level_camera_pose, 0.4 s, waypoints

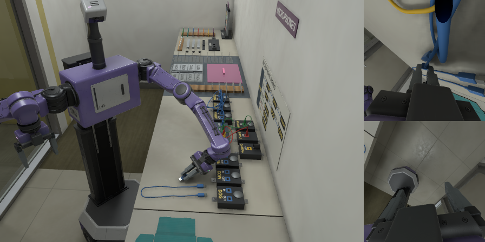R -500 661 793, 0 100 0, -72 0 -69, 94. L 15 917 969, -73 68 -11, 50 41 -76, 15. Base. Camera 951, 0 54 84, 100 0 0
R375665448500600500428500431094 L504729492427568489550541424015 B500500500

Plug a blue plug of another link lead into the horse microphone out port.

L490723485427568489550541424000
